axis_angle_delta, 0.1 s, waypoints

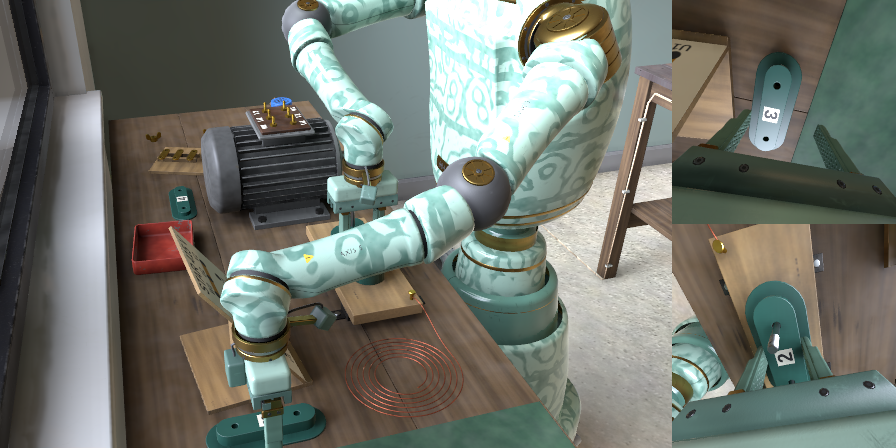R 355 110 80, 0 0 -100, 100 1 0, 46. L 595 443 44, 0 -1 -100, 0 100 -1, 88. Base. Camera 704 1112 716, -25 -83 -49, -96 29 0

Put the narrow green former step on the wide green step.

right position: 0.0 0.1 0.1; rotation: 0.13 -0.14 -0.98 0.5; gripper: 3.6
left position: 0.0 0.0 -1.2; rotation: 0.36 -0.40 -0.84 0.4
base: 0.0 0.0 0.0
